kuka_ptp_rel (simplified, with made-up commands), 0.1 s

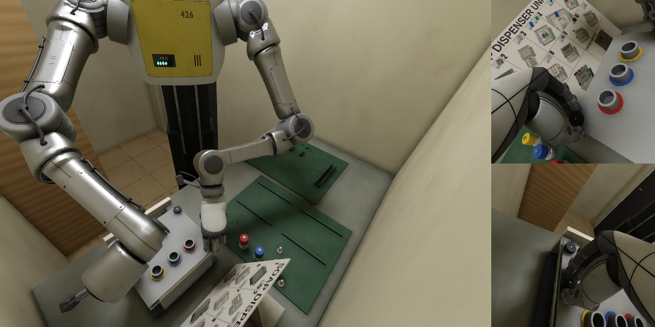R joints 67 22 -79 55 95 -104 -151, 629 -163 134, 0 0 -100, -95 -30 0, 22, tips 15 32 134, 26 70 136, 7 70 136, -11 44 71. L joints 35 28 -67 105 6 -82 78, 580 51 133, 0 0 -100, -100 0 0, 23, tips 15 -30 134, 25 -69 136, 7 -69 135, -11 -43 71. Torso joints 927. Base. Camera 924 49 752, -72 18 -67, 19 98 6

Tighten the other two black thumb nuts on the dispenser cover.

R: PTP_REL {A1 -0.23, A2 0.04, A3 0.98, A4 -1.00, A5 0.92, A6 0.24, A7 2.20}
R: GRIP(6.4)
R: SET_thumb({thumb_x -0.2, thumb_y 1.0, thumb_z 0.0})
L: PTP_REL {A1 0.44, A2 1.26, A3 -0.34, A4 0.52, A5 1.53, A6 2.70, A7 -2.66}
L: GRIP(16.7)
L: SET_thumb({thumb_x 0.7, thumb_y -2.1, thumb_z -0.1})
L: SET_index({index_x 0.1, index_y -2.0, index_z 0.2})
L: SET_middle({middle_x 0.0, middle_y -1.9, middle_z 0.2})
